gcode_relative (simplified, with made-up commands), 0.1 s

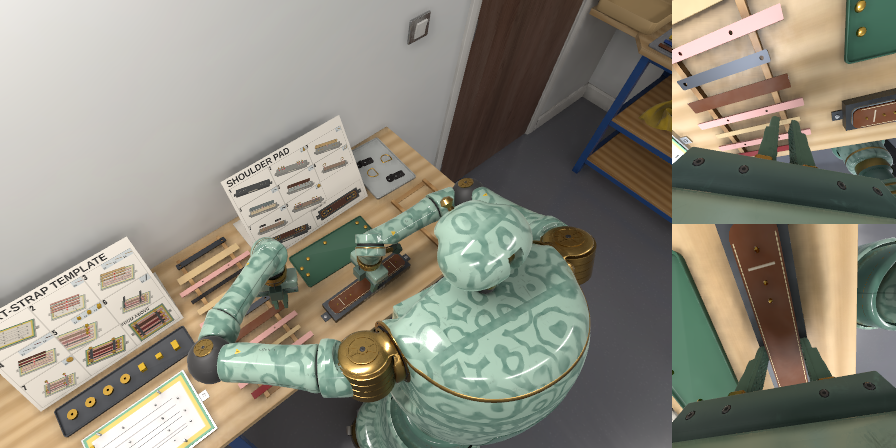R 363 49 35, 0 0 -100, -99 -17 0, 45. L 393 308 99, -17 6 -98, -34 -94 1, 14. Base. Camera -149 390 1277, 50 -24 -84, -47 -88 -3

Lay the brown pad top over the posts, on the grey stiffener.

T1 G91 G1 X-0.2 Y-0.4 Z0.2 A0.0 B0.0 C0.0 S34.8
